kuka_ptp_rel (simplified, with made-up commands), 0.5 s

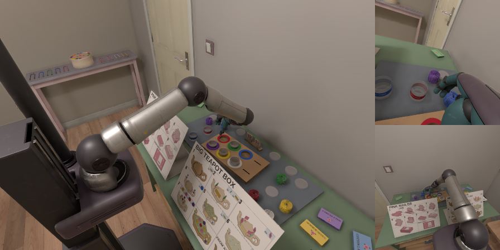R joints 0 74 2 56 57 61 -93, 657 167 97, -23 27 -93, 43 89 15, 59, tips 15 10 124, 24 84 126, 6 84 125, -10 40 66, -22 39 60. Torso joints 779. Base. Camera 113 -509 816, 36 70 -62, 86 -50 -7

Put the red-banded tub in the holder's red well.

PTP_REL {A1 -6.68, A2 0.19, A3 -2.08, A4 -3.57, A5 -5.48, A6 2.52, A7 -9.00}
GRIP(59.6)
